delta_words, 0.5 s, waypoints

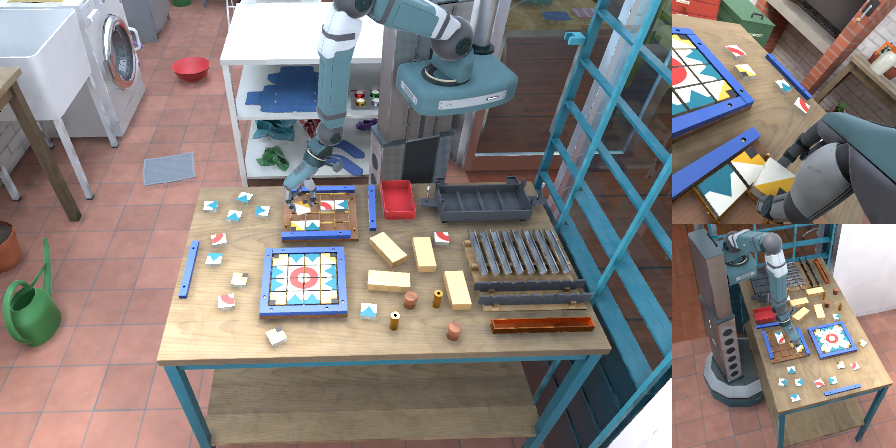R -103 988 1095, 9 99 -10, -96 6 -28, 23, tips 15 20 125, 16 70 126, 7 45 65. Base. Camera 1067, 0 70 72, 100 0 0

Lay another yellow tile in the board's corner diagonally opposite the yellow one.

R right 102 down 16 away 92 tipnear 3 cw 13 tipright 4 close 16t500507499i501492499m500500500 B500500500
